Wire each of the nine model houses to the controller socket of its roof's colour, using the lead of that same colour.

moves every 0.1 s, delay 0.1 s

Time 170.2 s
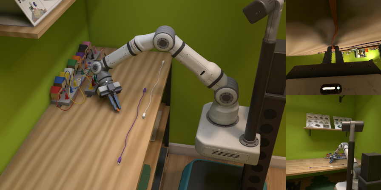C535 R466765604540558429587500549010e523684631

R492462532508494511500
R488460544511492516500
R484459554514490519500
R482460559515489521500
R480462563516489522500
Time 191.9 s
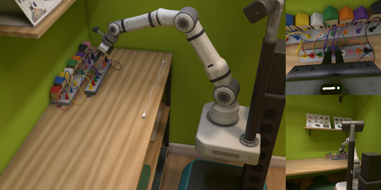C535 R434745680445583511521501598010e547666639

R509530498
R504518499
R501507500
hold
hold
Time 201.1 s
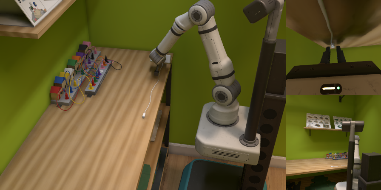C535 R526767720517558580402499521018e563659641

hold
hold
R500503501499500500482
hold
hold
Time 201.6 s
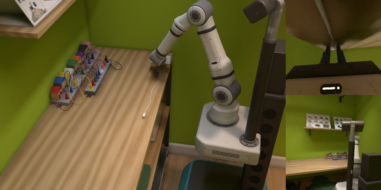C535 R526768721517557580402500521017e562659642

hold
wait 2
R500498501
R499493500
R495483497498502503500
R488475492497504505500
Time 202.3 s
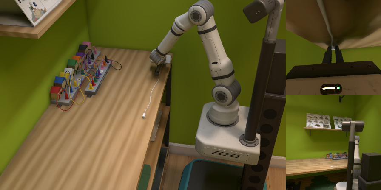C535 R526767721517558580402500521010e563659642

R476472485493508510500
R463472479490512514500
R451473472487517519500
R443475467485519522500
R439477465483519524500
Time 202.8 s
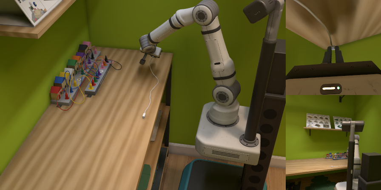C535 R509753711516573567411482541010e567656635

R439477466483519524500
R439477467484520524500
R439477466484520523500
R439477467484519523500
R438477467484519523500
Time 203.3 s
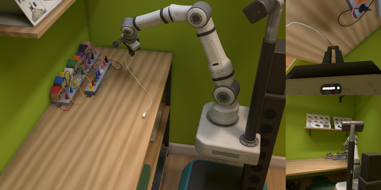C535 R478741694501591541442467574010e560658635

R437480467484520524500
R436483467484520524500
R436486468484520523500
R435488468484519523500
R436494470485519523500
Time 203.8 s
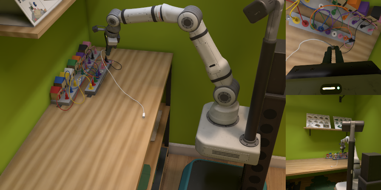C535 R446731678473594520483475595010e550663635

R439501473485519523500
R446516481486518521500
R452530488489515517500
R463544496493510511500
R472551502496505507500
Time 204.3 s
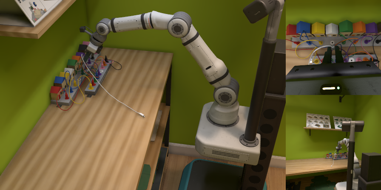C535 R418737668447584511517497599010e539670635

R481549505498502503500
R488539504499501501500
R493525502
R498515501
hold
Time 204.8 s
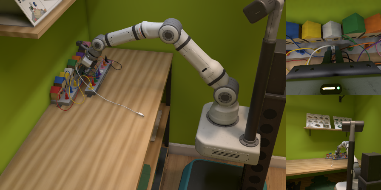C535 R411756669444582511520501598010e530679638

R501502500
hold
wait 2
R500502500
R500505499
R500507499
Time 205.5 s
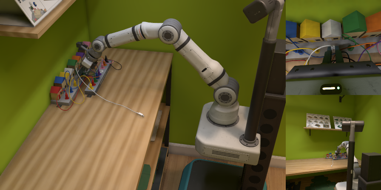C535 R411758669444582511520501598010e529680638

R500507500
R500506500
R501507500
R501507500
R501510500
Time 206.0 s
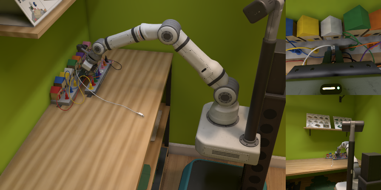C535 R411761669443582511520500598010e528681638

R500513500
R500515500
R499518500
R499521500
hold
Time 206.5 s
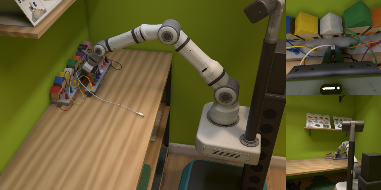C535 R411763669442581511520500598010e528681638

R500517500
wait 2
R500511500
R500505500
R500501500
R500498500
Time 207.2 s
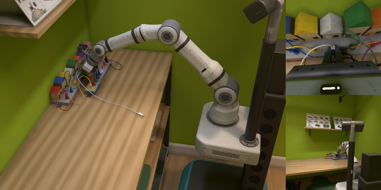C535 R411763669443581511520500598010e528681638

hold
hold
R500499500500500500512
hold
hold
R501499500
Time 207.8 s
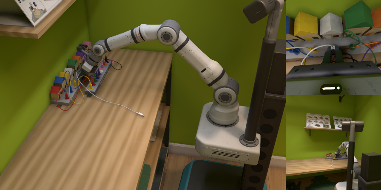C535 R411763669444582511520500598012e528681638

R503496500
R507491499
R515478497
R524466495
R533453494500500499500
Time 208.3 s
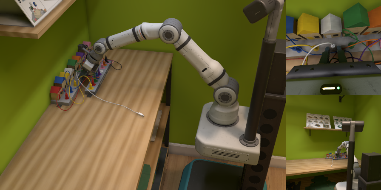C535 R413759668444582511520500598022e531678637

R540448492498501497503
R544449488495503490503
R547456481492505483503
R548472470489506474500
R550488459486508468500
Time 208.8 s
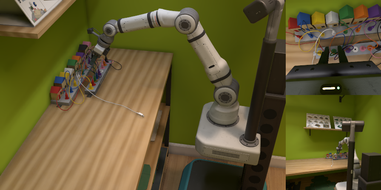C535 R433735663454588508523504597025e548664632

R551506447484509464500
R552517440482510462500
R551524437482510461500
R549526438482510462500
R549528438482509462500
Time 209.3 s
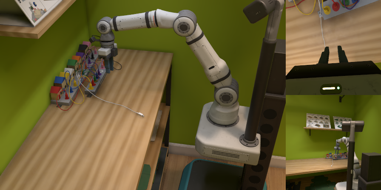C535 R458737637510598484543510590025e543666629

R549527438482509462500
R544527443484509464500
R538528450486508469500
R529530463489506478500
R521531474493503486500
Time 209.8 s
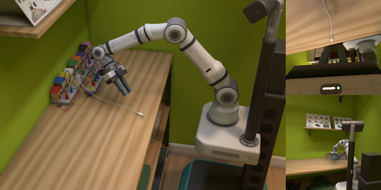C535 R480750608556569454561503579025e533674625

R512525485496502493500
R506517493
R502508499
hold
hold
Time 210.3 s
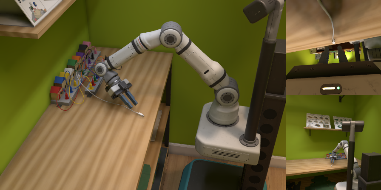C535 R486761601563558448564500577025e529677624

R500500500
hold
R502501498500500500493
R507503495
R513506490500501499500
R519510486500502499500
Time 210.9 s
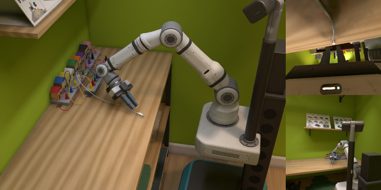C535 R488762600563558448564500577018e529677624

R519512486
R514513489500501500500
R507512494
R503510498
R502506499
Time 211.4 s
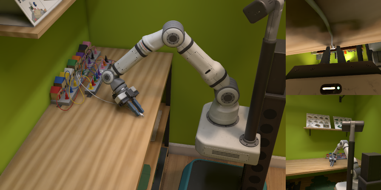C535 R495768594562557446566500576018e531675622

hold
R501504500501500500482
hold
hold
hold
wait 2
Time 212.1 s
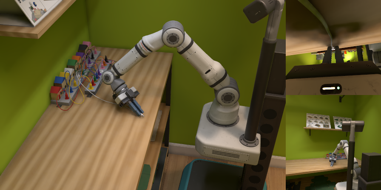C535 R495768594562557446566499575010e531675622

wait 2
R500498499
R500492500500500501500
R496481506501500503500
R490472516503499506500
R480469531506497512500
R471469543508495517500
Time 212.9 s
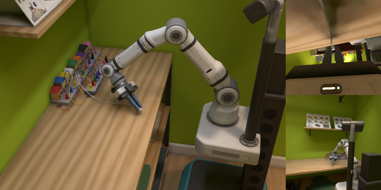C535 R492760598559562449565501576010e534672622

R464471553510494521500
R460473558511493523500
R458474561512493524500
R457473563512492524500
R456473563512493525500
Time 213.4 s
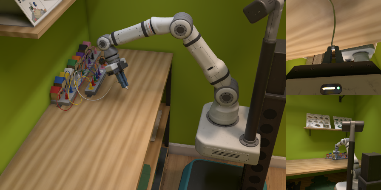C535 R473746626535588468554509584010e540668628

R456473562512493525500
R456474562512493525500
R455475563513493525500
R453479565513493525500
R454481564512493525500
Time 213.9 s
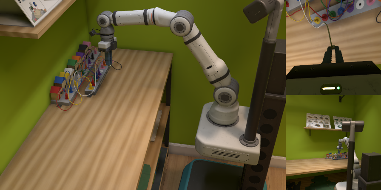C535 R451733658498599490539510592010e542668635

R455487562512493525500
R458493559512493525500
R468508547512493524500
R481525532511493523500
R499543515509495518500
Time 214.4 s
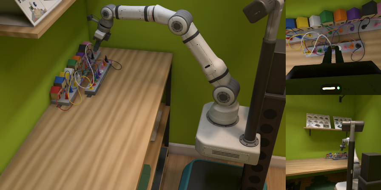C535 R433731686459591507524504597010e541671643

R512553504506497513500
R517553499503498507500
R515543498501499503500
R509528498
R504517499500500500500
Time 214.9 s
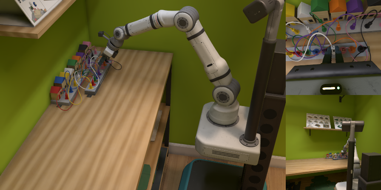C535 R438753688444582511519500598010e547667643

R501508500
hold
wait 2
R500502499
R501504499
R501506499
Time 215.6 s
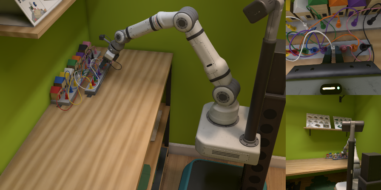C535 R438756688444582511519500598010e547667643

R501506500
R500506500
R500506500
R500507500
R500508500
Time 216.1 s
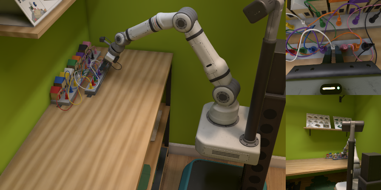C535 R438759688444582511519500598010e546668644

R500511500
R500513499
R500515499
R500515499
R500515499
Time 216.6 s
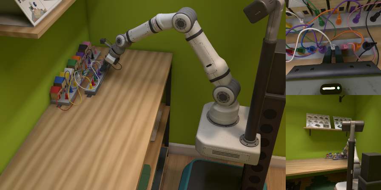C535 R439761688443581512520499598010e545669644

hold
hold
R500509499
R500504499
R500501499
